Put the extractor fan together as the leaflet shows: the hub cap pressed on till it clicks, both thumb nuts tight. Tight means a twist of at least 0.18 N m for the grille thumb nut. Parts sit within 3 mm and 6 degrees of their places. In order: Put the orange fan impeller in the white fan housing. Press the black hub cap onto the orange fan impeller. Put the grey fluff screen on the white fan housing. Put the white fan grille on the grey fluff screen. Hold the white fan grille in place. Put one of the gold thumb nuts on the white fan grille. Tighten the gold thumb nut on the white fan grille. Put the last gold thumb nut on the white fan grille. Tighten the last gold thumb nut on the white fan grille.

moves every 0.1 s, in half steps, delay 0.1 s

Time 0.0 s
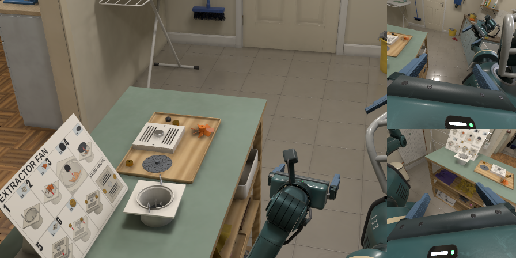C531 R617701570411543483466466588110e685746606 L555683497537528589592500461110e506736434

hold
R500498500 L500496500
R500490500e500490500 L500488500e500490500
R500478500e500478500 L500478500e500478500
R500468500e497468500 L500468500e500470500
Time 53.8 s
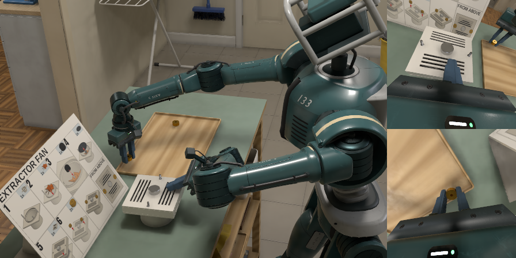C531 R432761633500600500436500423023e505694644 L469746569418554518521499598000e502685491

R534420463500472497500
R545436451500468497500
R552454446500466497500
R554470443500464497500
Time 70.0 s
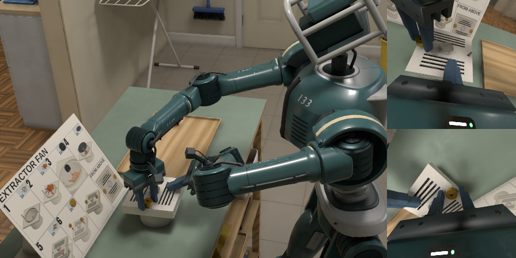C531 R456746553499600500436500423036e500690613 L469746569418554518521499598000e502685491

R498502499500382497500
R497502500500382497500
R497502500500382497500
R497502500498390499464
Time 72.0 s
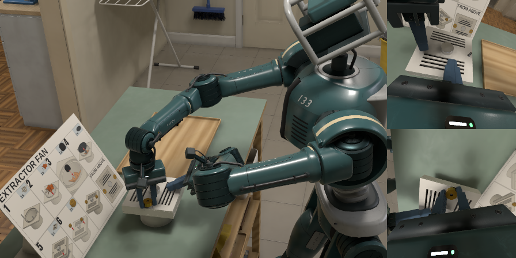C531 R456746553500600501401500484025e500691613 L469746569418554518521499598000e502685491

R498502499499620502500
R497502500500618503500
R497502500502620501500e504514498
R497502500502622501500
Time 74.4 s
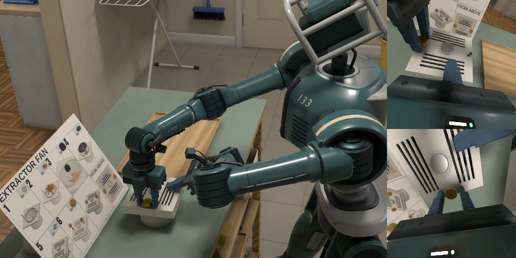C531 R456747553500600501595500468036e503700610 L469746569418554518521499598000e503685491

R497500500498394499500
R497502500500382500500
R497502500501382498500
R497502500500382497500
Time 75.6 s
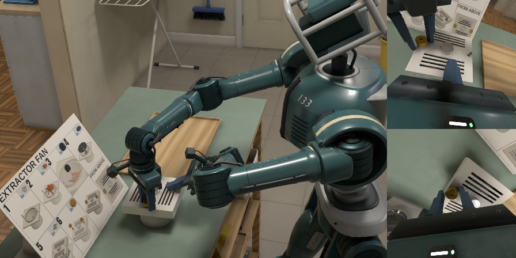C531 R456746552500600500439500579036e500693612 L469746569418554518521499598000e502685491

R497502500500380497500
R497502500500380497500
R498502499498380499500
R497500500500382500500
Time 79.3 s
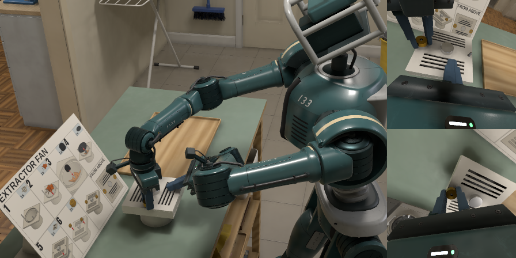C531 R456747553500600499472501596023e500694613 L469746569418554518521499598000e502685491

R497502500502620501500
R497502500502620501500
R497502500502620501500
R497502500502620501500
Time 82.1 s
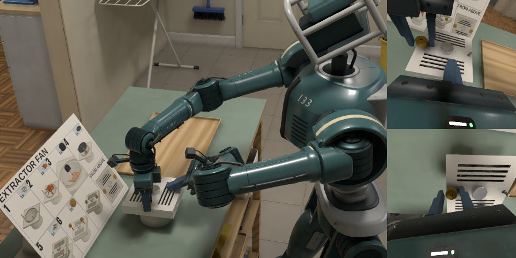C531 R455747553500600500490500599036e501694612 L469746569418554518521499598000e502685491

R497502500498384499500e499498502
R496502502501386498500
R497502500501386498500
R498502499498386499500
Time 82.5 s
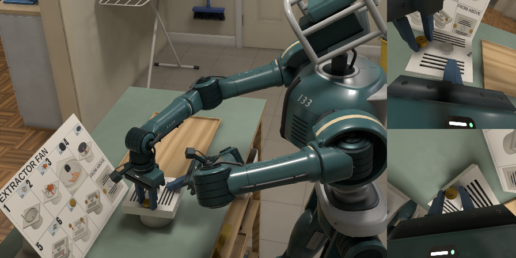C531 R455747553500600501418499557036e500693612 L469746569418554518521499598000e502685491

R499502502500386497500
R497502500500388497500
R496502499498388499500
R497502500498386499500
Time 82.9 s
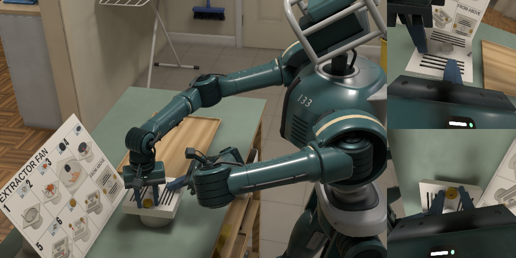C531 R455747553500600500403500477036e500691612 L469746569418554518521499598000e502685491

R499502502500386497500
R498502499501388498500
R498502499501386498500
R498502499500386497500
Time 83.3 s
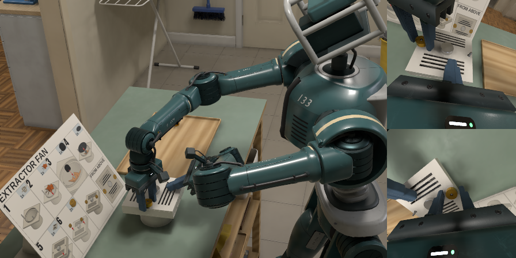C531 R455747553500600500453500412036e500689613 L469746569418554518521499598000e502685491

R497502500500384497500
R497502500500386497500
R497502500498410499464
R497502500500458500500
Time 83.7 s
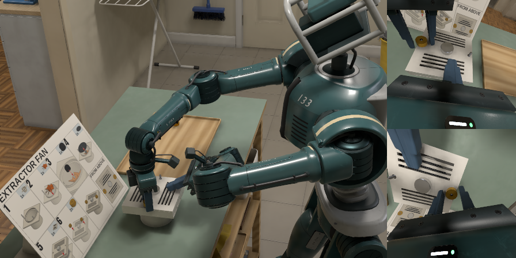C531 R455747552500600500534500406036e499688613 L469746569418554518521499598000e502685491

hold
hold
hold
hold
R497502500500526500500e502510501
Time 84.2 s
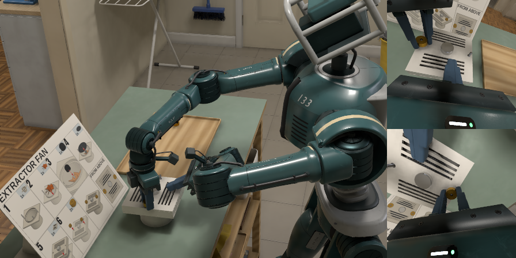C531 R455747553500600500544500410023e499688613 L469746569418554518521499598000e502685491

R497502500500570500500
R497502500500600500500
R497502500502610501500
R497502500500610503500
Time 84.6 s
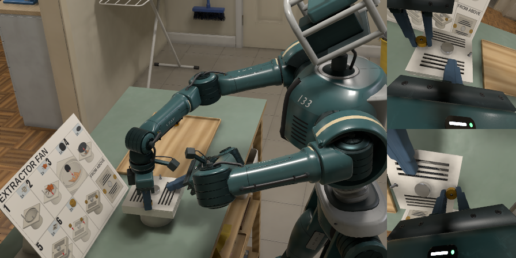C531 R455747553500600500501500400023e500689613 L469746569418554518521499598000e502685491

R497502500500612503500
R497502500502612501500
R497502500502612501500
R497502500502612501500
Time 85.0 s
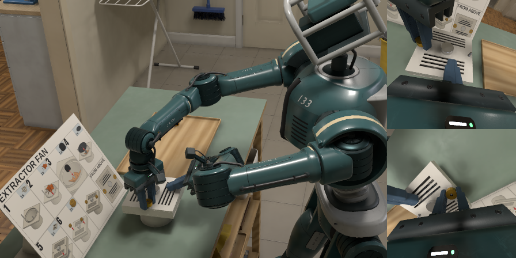C531 R455747553500600500427500432023e500690613 L469746569418554518521499598000e502685491

R497502500502610501500
R497502500502612501500
R497502500502614501500
R497500500502614501500
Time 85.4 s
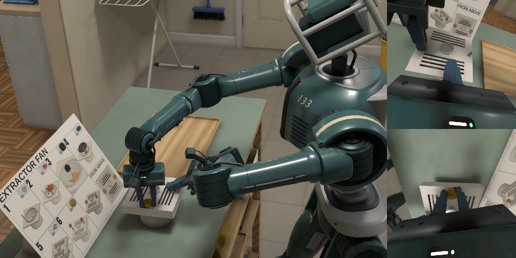C531 R456747553500600500400500508023e500691613 L469746569418554518521499598000e502685491

R497500500503612502500e504512498
R497500500503612502500
R498500499500612503500
R498500499500614503500
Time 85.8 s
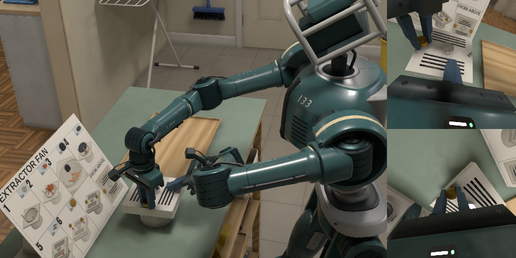C531 R455747553500600500439500579023e500694612 L469746569418554518521499598000e502685491

R498502499502612501500
R498502499502612501500
R498500499502614501500
R498500499502614501500
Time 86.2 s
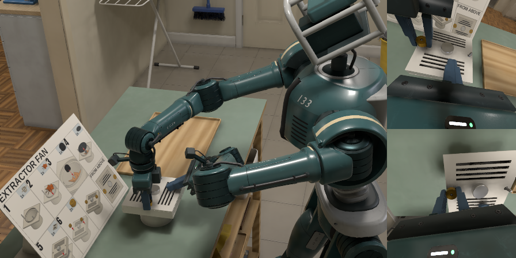C531 R455747553500600500518500598023e501695612 L469746569418554518521499598000e502685491

R498500499502614501500
R498500499502614501500
R500500497500614500500
R500500497500588500500e505514494
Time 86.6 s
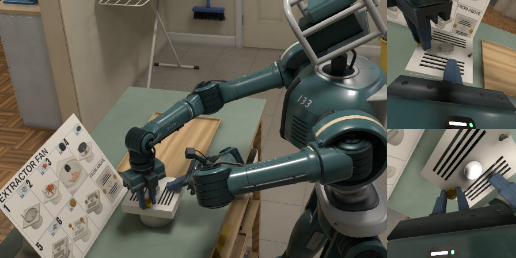C531 R455747553500600500585500553023e501697612 L469746569418554518521500598000e502685491

R500500497500546500500
R500500497500514500500
hold
hold
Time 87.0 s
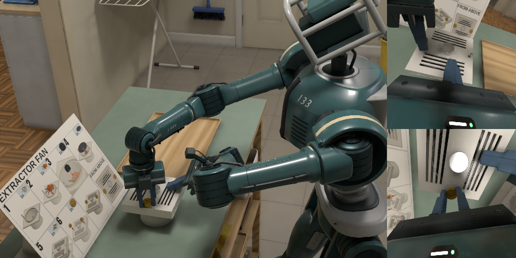C531 R455747553500600500599500515023e502699611 L469746569418554518521500598000e502685491

R501500496500500500513
hold
hold
hold
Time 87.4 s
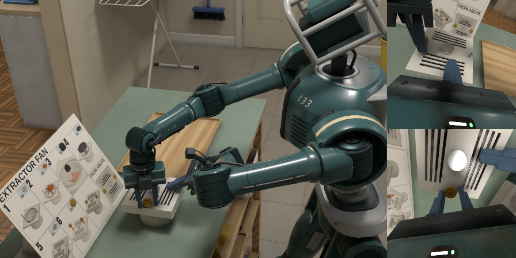C531 R456747552499600500599501515036e502699611 L469746569418554518521499598000e502685491

R498494503
R498476503
R500464520500492500500
R509460549500478497500
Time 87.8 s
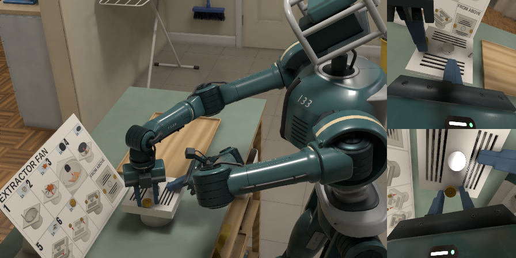C531 R456744553499600500599501515036e502698611 L469746569418554518521499598000e502685491

R514468579500466497500
R516484596500460497500
R522500603500456497500
R522504605501454498500e521492607
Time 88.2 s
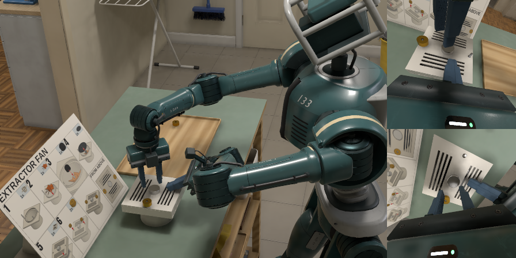C531 R459737568500600500593500537036e502697627 L469746569418554518521499598000e502685491

R519502606501454498500e528484604
R518502607500454497500e535490598
R516504606500452497500e539494588
R511504607500452497500e545490585
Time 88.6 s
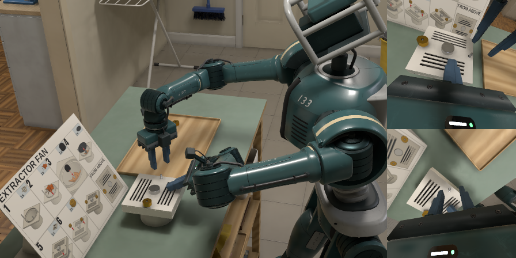C531 R464737590500600500575500566036e508695650 L469746569418554518521499598000e503685491

R506504606500452497500
R504506607500450497500
R502506608500450497500
R501506607501450498500
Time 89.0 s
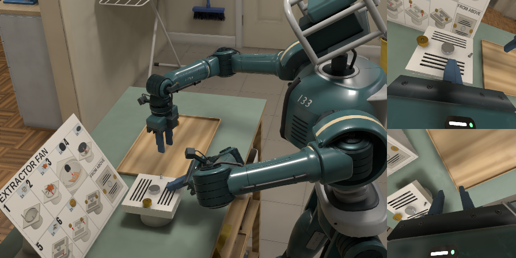C531 R467738614500600500546500589036e518693667 L469746569418554518521499598000e503685491

R499506606500450500500
R500506609498450499500
R499506606498450499500
R498506608501448498500
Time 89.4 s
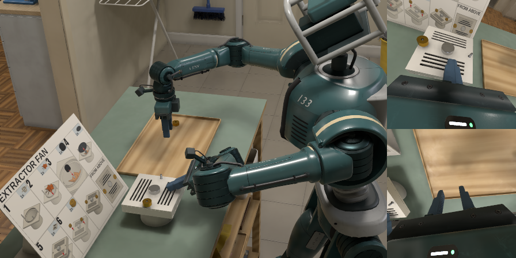C531 R467739637500600500511500599036e529690678 L469746569418554518521499598000e503685491

R500508609501448498500
R500512604498448499500
R500516604498448499500
R501518607500444500500
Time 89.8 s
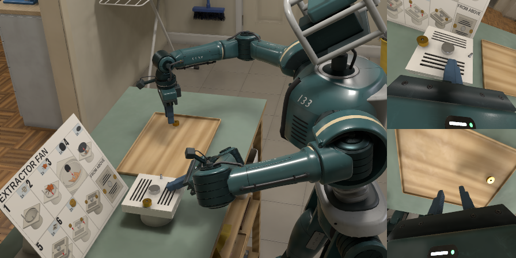C531 R468740660501600500473500596036e538688684 L469746569418554518521499598000e503685491

R500526604500442500500
R500536602500440500500
R499548589500442500500
R500560577500442500500
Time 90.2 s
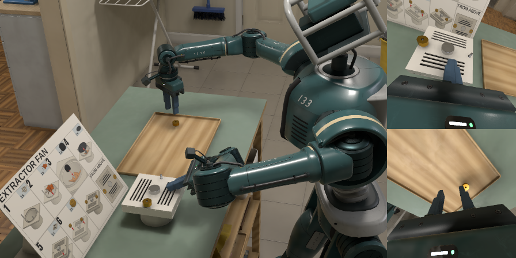C531 R469745683500600500436500577036e543688687 L469746569418554518521499598000e503685491

R500564554498452499500
R498552526500466500500
R498534506500482500500
R497518500500492500500
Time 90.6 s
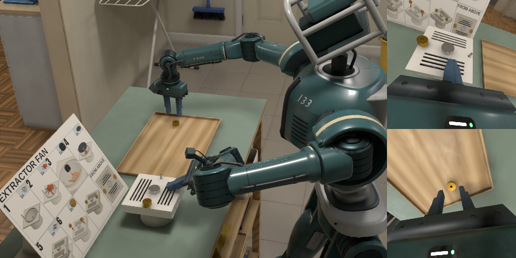C531 R469757695500600500414500550036e542691686 L469746569418554518521499598000e503685491

R497508500
hold
hold
hold
hold
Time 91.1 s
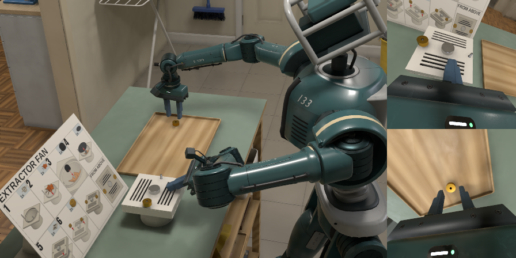C531 R469759695500600500412500547036e542691686 L469746569418554518521499598000e502685491

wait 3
R500514500
R502526501
R502534501
R502534501
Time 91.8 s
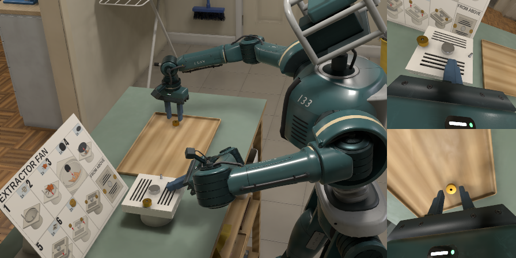C531 R470763695500600500412500547036e542692686 L469746569418554518521499598000e502685491

R500530500
R500526500
R500516500
R497506500
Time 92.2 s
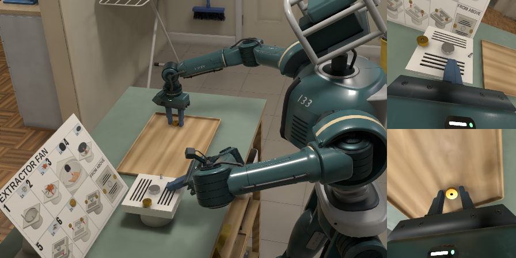C531 R470769695500600500412500547036e542694685 L469746569418554518521499598000e502685491

hold
R497502500501500498464
hold
R497502500500500500500
hold
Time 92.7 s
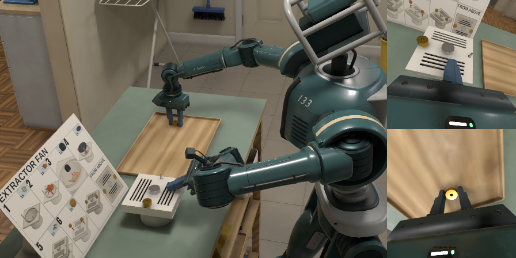C531 R470769695501600500412501547026e541695685 L469746569418554518521499598000e502685491

hold
hold
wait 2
R498482499500496500500
R498458499500488500500
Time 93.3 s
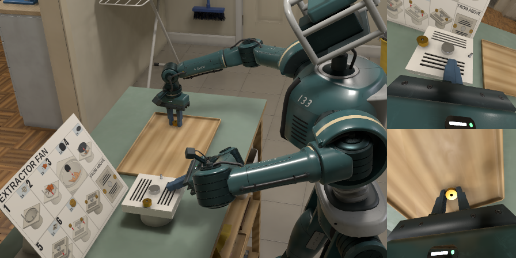C531 R470768695501600500412500547025e541695685 L469746569418554518521499598000e502685491

R497432490500478500500
R495416476498466499500
R494412451498452499500
R495424429500442497500
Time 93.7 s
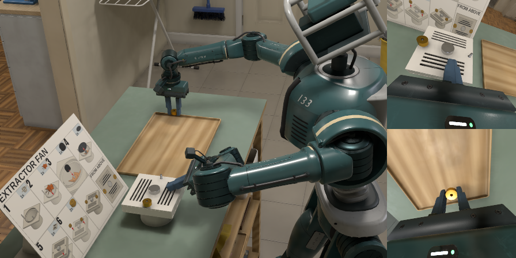C531 R470753692500600500404500528025e544690687 L469746569418554518521499598000e502685491

R493438411500436497500
R492454400498434499500
R491468394498432499500
R490476391498432499500
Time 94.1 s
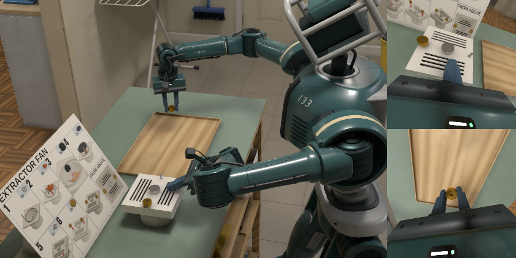C531 R469740672500600501402500480025e542687687 L469746569418554518521499598000e502685491

R491484387498434499500
R493490388500434497500
R492494390500436497500
R491494387498436499500
